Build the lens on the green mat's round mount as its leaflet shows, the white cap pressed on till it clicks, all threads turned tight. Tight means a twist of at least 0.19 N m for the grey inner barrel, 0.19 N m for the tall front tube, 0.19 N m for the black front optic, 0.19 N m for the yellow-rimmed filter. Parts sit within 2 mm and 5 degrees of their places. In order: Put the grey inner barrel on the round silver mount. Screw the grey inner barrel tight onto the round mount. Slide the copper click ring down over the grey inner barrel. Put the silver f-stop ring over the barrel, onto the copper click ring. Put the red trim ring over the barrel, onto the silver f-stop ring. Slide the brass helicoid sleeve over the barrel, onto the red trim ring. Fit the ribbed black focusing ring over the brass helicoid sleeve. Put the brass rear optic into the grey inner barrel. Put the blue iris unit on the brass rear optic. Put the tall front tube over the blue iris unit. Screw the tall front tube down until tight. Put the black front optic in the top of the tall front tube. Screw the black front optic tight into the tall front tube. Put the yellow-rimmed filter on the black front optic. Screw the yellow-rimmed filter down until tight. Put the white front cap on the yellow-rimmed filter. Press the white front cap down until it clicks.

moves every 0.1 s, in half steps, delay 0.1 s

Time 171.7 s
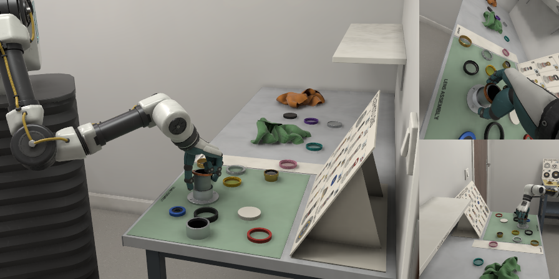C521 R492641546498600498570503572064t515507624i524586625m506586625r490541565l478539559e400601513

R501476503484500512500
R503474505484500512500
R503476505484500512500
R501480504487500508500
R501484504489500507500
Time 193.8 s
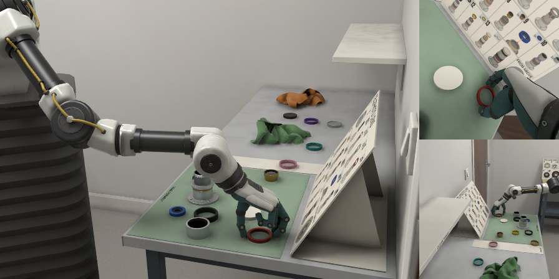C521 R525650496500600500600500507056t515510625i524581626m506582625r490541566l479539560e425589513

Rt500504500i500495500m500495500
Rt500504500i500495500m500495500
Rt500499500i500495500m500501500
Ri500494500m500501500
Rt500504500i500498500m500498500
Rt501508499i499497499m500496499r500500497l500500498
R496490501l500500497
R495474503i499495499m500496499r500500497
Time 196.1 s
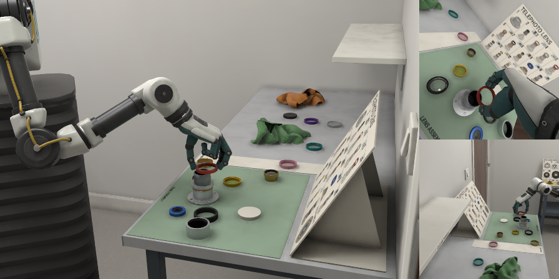C521 R495627542500600500600500506051t515512625i524577626m506579625r490541558l479540553e397607524

R491508514
hold
R499502502
hold
hold
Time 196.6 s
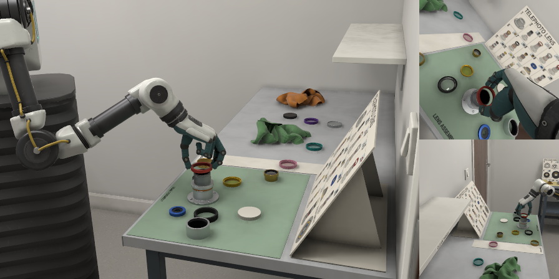C521 R492629546500600500600500507051t515512625i524577626m506579625r490541558l479540553e395609529

R499500504
R501502504
R501504503
R500502500
hold
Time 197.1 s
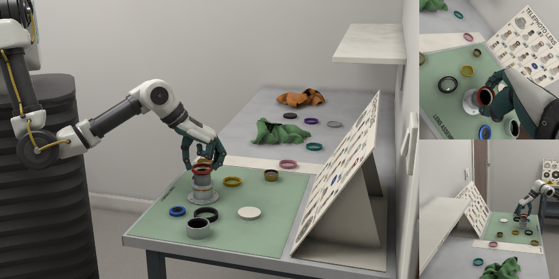C521 R493630546500600500600500507051t515512625i524577626m506579625r490541558l479540553e395609529

R499498502
hold
hold
R499500502
hold
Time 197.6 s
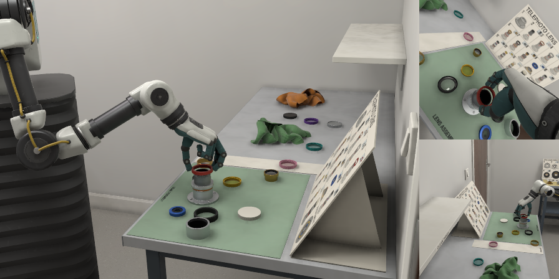C521 R493630546500600500600500507051t515512625i524577626m506579625r490541558l479540553e395609529

R497502503
R497504503
R499506502
R499506502
R499506502
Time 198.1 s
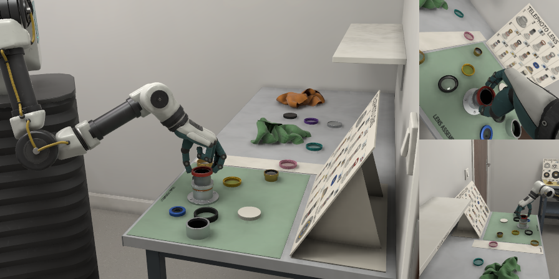C521 R493632546500600500600500507051t515512625i524577626m506578625r490541558l479540553e394609530

R499510502
R499514502
R499518502
R499514502
R499510502
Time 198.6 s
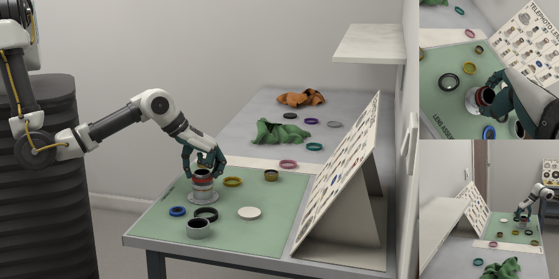C521 R493636546500600500600500507051t515512625i524577626m506578625r490541558l479540553e393610530

R499508502
R499506502t499507499m500497500r499501499l500501500
R499502502
R499500502
R499500502
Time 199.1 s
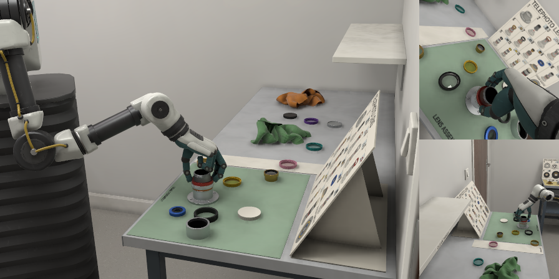C521 R493638546500600500600500507051t514512624i524576626m506579625r490542558l478541553e392610531

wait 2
Rt500504500i500499500m500498500
Rt500499500i500499500m500499500
Rt500498500i500502500m500502500
Rt500496500i500504500m500504500
Rt500494500i500511500m500509500r500500502l500500501
Rt501496500i500509500m500507500l500500503
Rt501499500m500504500r501497504l501498505
Rr500498504
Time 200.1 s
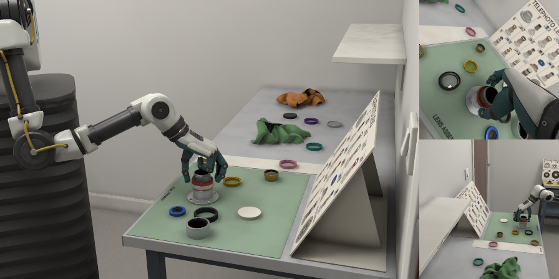C521 R493639546500600500600500507065t514506624i524586626m506586625r490542559l478541554e392610531

Rr500498504
Rl500500502
R499488502r500500502
R499472502
R498456512500494500500r500501502
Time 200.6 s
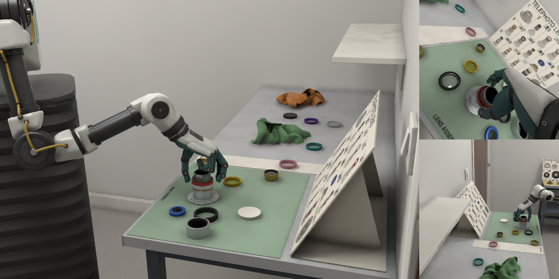C521 R493638546500600500600500507065t515506624i524587626m506587625r490539564l479539559e392610531

R498448531503486499500
R496454558502472492500
R495470580504456487500
R493484588503446484500
R494492584502442482500
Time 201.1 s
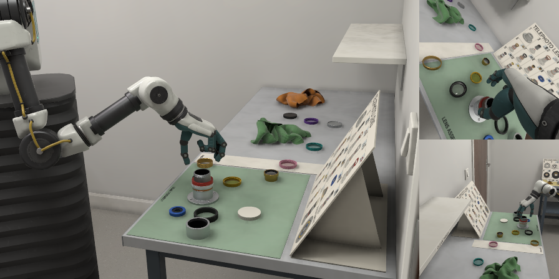C521 R492628557505600502596495526065t515506624i524587626m506587625r490540566l478539559e394611536

R494496578500440481500
R495498576500440481500
R495498576498440480500
R495498576496440480500
R495500580494444479500
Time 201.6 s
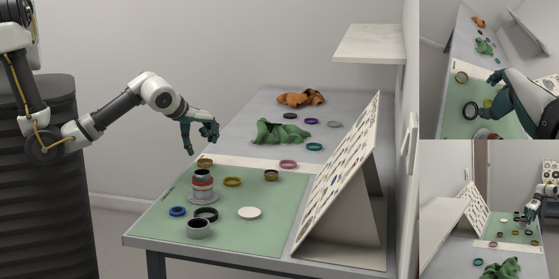C521 R491627578519598508567481572065t515506624i524587626m506587625r490540566l478539559e395612545

R493502586494446479500
R493502580493456483500
R496502566495468488500
R498502546496482492500
R498500520
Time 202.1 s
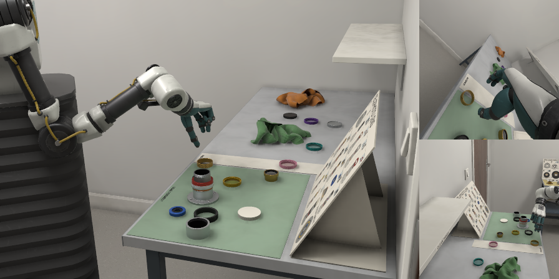C521 R491628598530595513528478594065t515506624i524587626m506587625r490540566l478539559e398611560

hold
hold
hold
hold
hold
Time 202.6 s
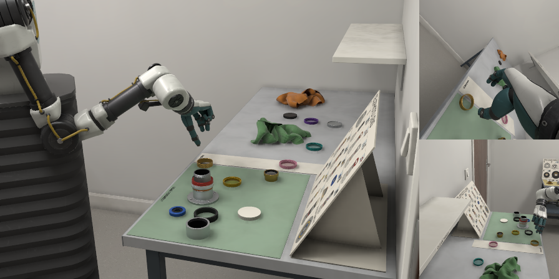C521 R491628601531594513525479595065t515506624i524587626m506587625r490540566l478539559e398610562

R497498501
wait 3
R503516503498500508500t500504500i500499500m500498500
R509538505492500518500t501513500i499495500m500494499r500500498l500500499
R513556506486500531500t500505500i500498500m500498500r500500499l501500500
R512562508483500539500t501515499i499492500m500492499r500500498l501500499
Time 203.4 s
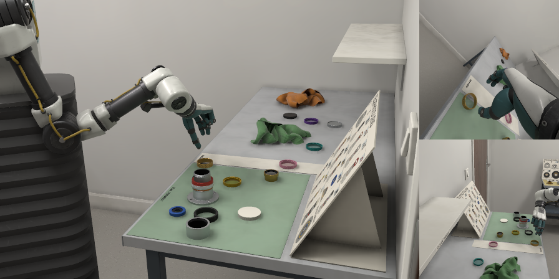C521 R491632601525596511526483595059t515511624i524586626m506585625r490540566l478539559e400609563

R508562507485500535500t500495500i500499500m500501500r500500501l500500501
R503556505488500524500m500501500
R499540502494500511500
R497526501
R498512499
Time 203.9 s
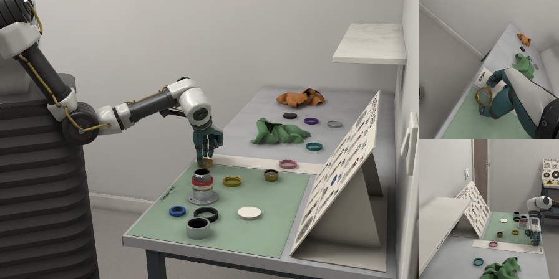C521 R492648601499600500528500596057t515511624i523583626m506583625r490540566l478539560e411605566

hold
hold
hold
Rt500506500i500496500m500495500
hold
Ri500496500m500495500
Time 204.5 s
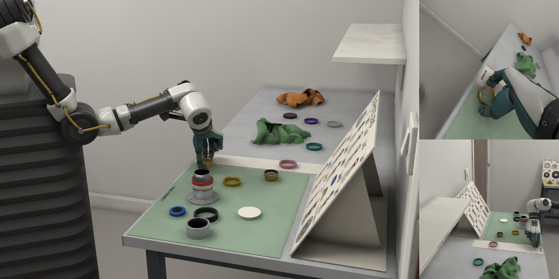C521 R492650601500600500528500596053t515513624i523582626m506581625r490540566l478539560e411605566

Rt500504500i500495500m500495500
Rt500504500i500495500m500495500
Rt500499500i500495500m500500501
Ri500494500m500501500
Rt499500500i500499500m500499500
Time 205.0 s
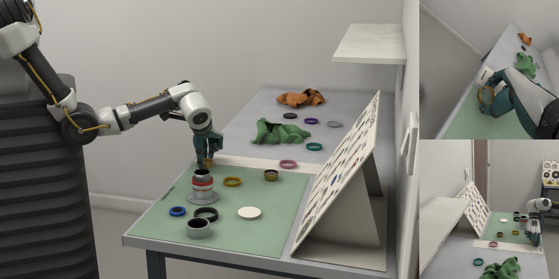C521 R492650601500600500528500596046t515515624i524576626m506577626r490540566l478539560e411605566

Rt500509499i500498499m500496499r500500499l501500499
Rt501516498i499495499m500493498r500500497l501500497
Rt502520497i499492499m500491498
Rt501518497i499491499r500500497
R497488501i499490498m500490498r500500497l501500498
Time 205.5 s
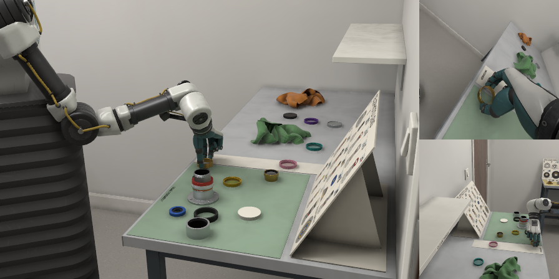C521 R492650601500600500528500596043t515518624i524575626m506576625r490540563l479539557e411605566

R497474501l501500498
R499454491500504500500r500500497l500500498
R498436472500510500500t502518497r500500497l500500498
R498432447500516500500
R497438423500522500500r500501497l500501498
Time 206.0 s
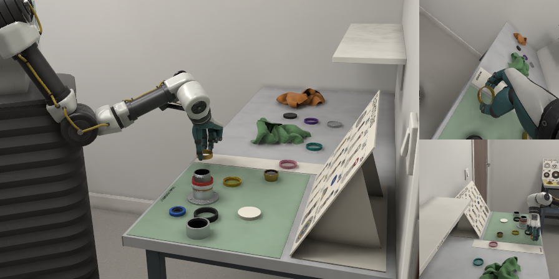C521 R492640597500600500533500595043t515517624i524574625m507575625r490540559l479540554e411606564

R496450406500526500500
R497458398500528500500
R498466394499530502500r500501499l500501499
R498474394499530502500
R498482394500528500500
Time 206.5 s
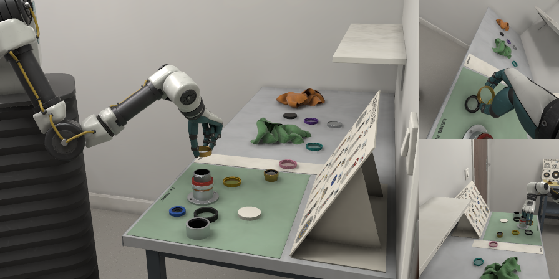C521 R492629571500600500555500584043t516517625i524574625m507575625r490541557l478541552e408607541

R497486398500524500500r499501499l500501499
R497492411500518500500
R498496428500514500500
R498502455500508500500
R498506479
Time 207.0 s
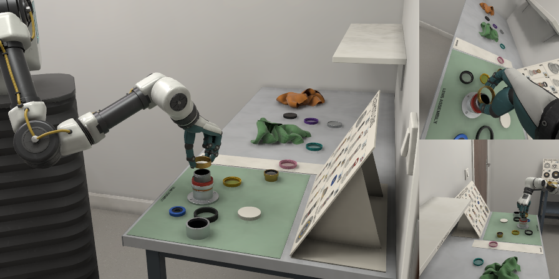C521 R492627548500600500569500572043t516517625i524574625m507575625r490542556l478542551e403599510

R500508494
R500502500498500499500
hold
hold
hold
R499502504499500497500
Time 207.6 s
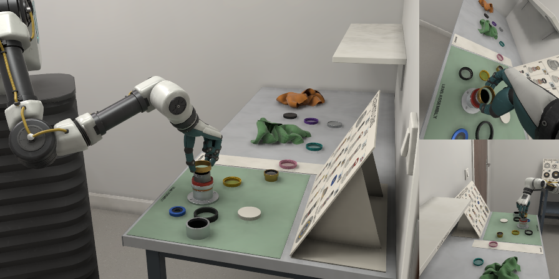C521 R492629546500600500570500572043t516517625i524574625m507575625r490542556l478542551e402597506

R499506504
R499506504
R499502502498500499500
R499502502
R499504502
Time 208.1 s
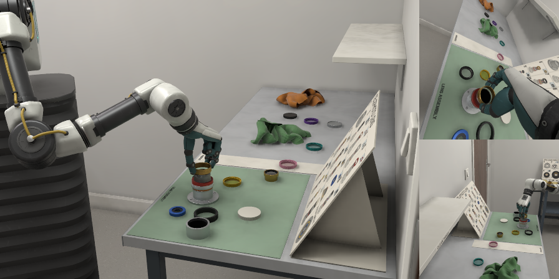C521 R492630546501600499570500572043t516517625i524574625m507575625r490542556l478542551e401598508

R499504502
R497504501
R497506501
R499510502
R499512502
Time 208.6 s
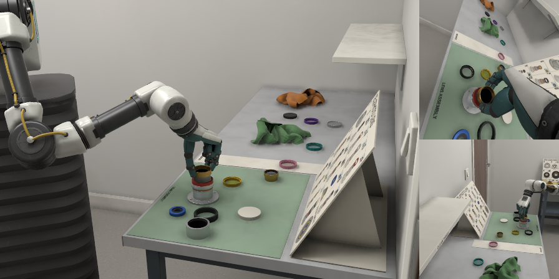C521 R492633546501600499570500572043t516517625i524574625m507575625r490542556l478542551e401599508

R499512502
R499508502
R499506502
R499504502
R499502502
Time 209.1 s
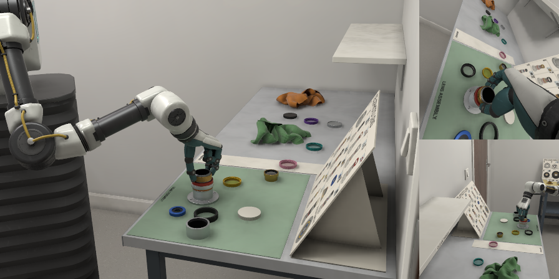C521 R492636546501600499570500572043t516517625i524574625m507575625r490542556l478542551e400600510

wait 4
R499498504
hold
hold
Rt501514498i499494499m499493498r500501500
Rt500505500i500498500m500498500r500501500
Rt500499500i500501500m500501500r500499500
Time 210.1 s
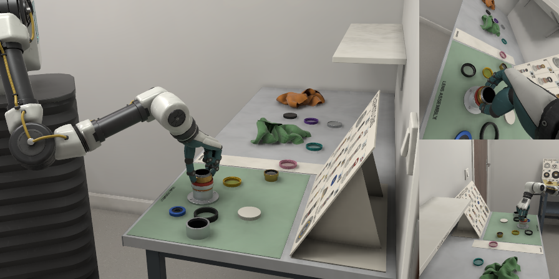C521 R492636546501600499570500572043t516517625i524574625m506575625r490543556l478542551e400600510

Rt500497500i500503500m501503500r500499500
Rt500496500i500505500m500505500
Rt500488500i500513500m500514500r500499504l501498502
Rt500490500m500511500l500499503
Rt500494500r500499507l500499504
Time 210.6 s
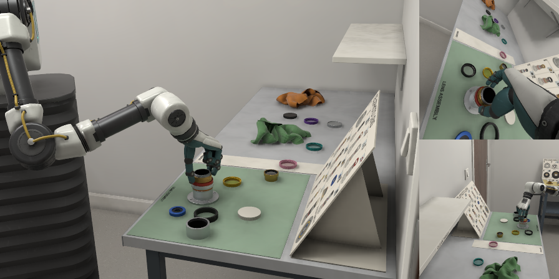C521 R492636546501600499570500572062t515508625i524584626m507585626r490541558l478541552e400600511

Rl500499503
Rt500501500r500500504l501497504
Rr500500502l501498503
Rr500500502l501500503
R499494502r500500502l500500502
R499480502
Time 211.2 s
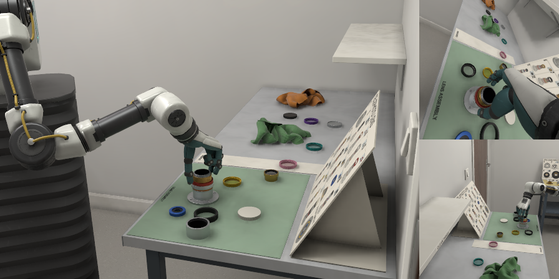C521 R492636546501600499570500572068t515505625i524588625m507589626r490540565l479539558e400600511

R499466497499502497500l500500501
R497466478498514487500
R493478458496526473500
R489492448495534463500
R489504448497538457500
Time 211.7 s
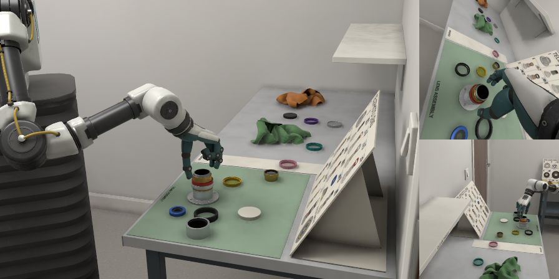C521 R492631541510599497576495565068t515505625i524588625m507589626r490540566l479539560e395596502

R489510455501538458500
R491510462503536459500
R494512467501530465500
R495512475502522473500
R498512480503516478500
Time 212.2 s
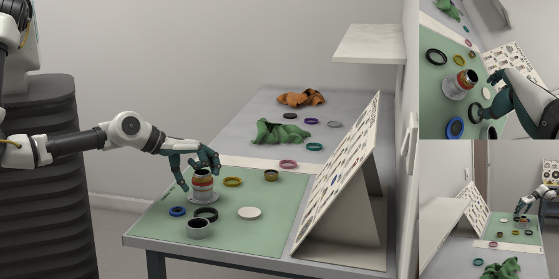C521 R491632529542590489586465538068t515505625i524588625m507589626r490540566l479539560e375596500

R498510479502516480500
R498510480502514480500
R497512484504512482500
R497516489504510487500
R499516489504508487500
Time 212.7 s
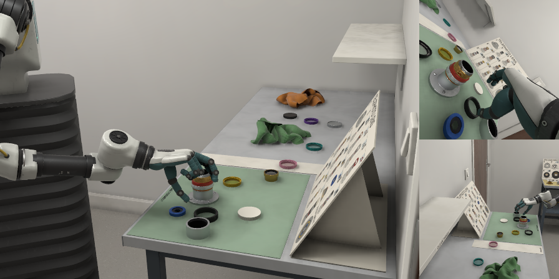C521 R491635523556582485582449526068t515505625i524588625m507589626r490540566l479539560e370596500

R501514492504506489500
R501508498
hold
hold
hold
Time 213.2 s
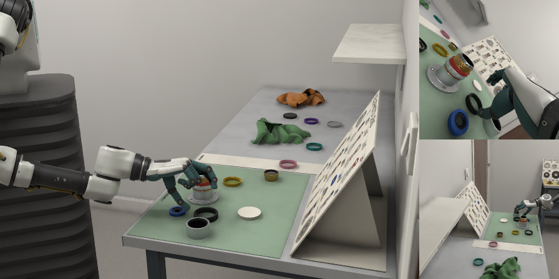C521 R491639521561578484579442521068t515505625i524588625m507589626r490540566l479539560e371594497

hold
hold
R501494503
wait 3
R506498500502502507500
R511500499504502514500
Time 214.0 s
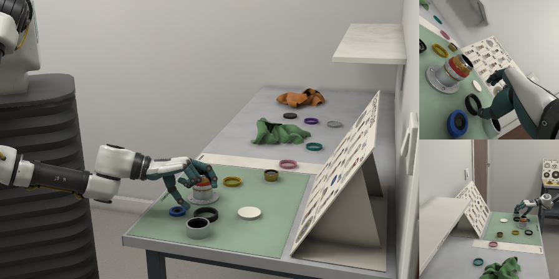C521 R491638521561578484579442521068t515505625i524588625m507589626r490540566l479539560e371593497

R513500500505500518500
R513502500504500520500
R510504501505500523500
R508504502505500525500
R508506501505500525500
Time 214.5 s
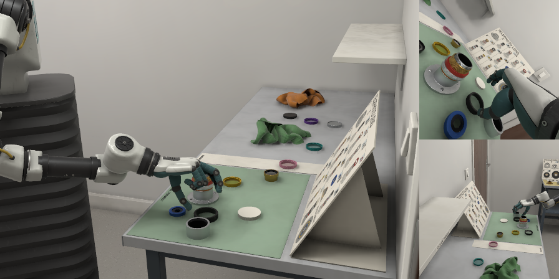C521 R493639520547587488587455518068t515505625i524588625m507589626r490540566l479539560e373598502

R509506499506500527500
R511510497511500539500
R513514500513500550500
R510520501512500548500
R508524502509500537500
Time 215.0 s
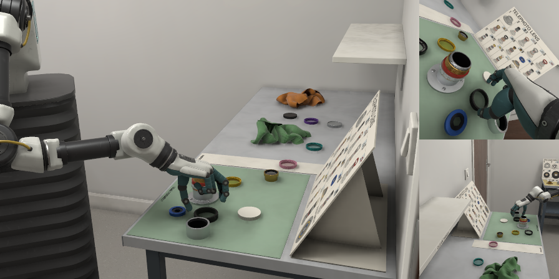C521 R494643520518598495597483516068t515505625i524588625m507589626r490540566l479539560e384596500

R503526503506500521500
R499524502
R497514501499500502500
hold
hold
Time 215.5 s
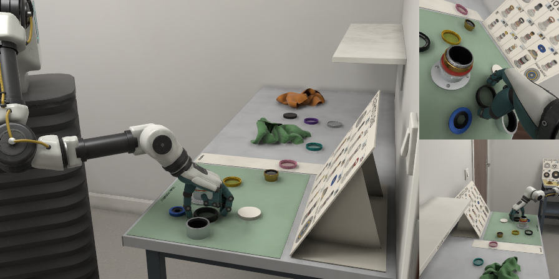C521 R495650520500600500599500516068t515505625i524588625m507589626r490540566l479539560e391598504

hold
R499498502
hold
R498498499
R498498499
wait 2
Rt500503500i500495500m500495500
hold
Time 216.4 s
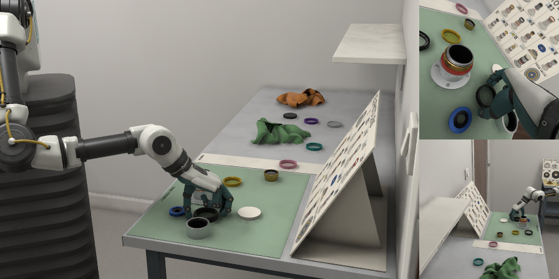C521 R494650520500600500599500515068t515505625i524588625m507589626r490540566l479539560e391598504

Ri500495500m500495500
Rt500503500i500495500m500495500
Ri500495500m500495500
Rt500503500i500495500m500495500
Rt500498500i500495500m500495500
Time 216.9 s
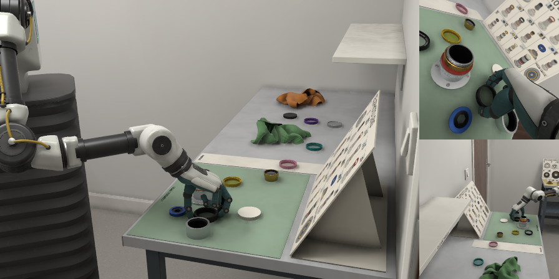C521 R494650520500600500599500515057t515509625i524581625m507581626r490540566l479539560e391598504

Rt500500499i500499500m500499500
Rt500508500i500497500m500497499r500500498l500500499
Rt501517498i499496499m500495498r500500497l501500497
R499490502t501519499i499493499m499493498
R499476502t501519498i499490499m499490498r500500497l501501497
